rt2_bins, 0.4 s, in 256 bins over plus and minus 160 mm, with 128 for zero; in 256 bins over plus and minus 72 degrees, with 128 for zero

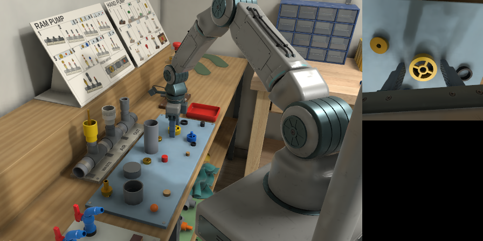R 632 -100 806, 0 0 -100, 64 -76 0, 65. Base. Camera -204 589 1433, 67 -57 -48, -64 -77 4

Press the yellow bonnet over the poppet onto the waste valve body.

0 128 128 128 128 128 128 197 128 128 128
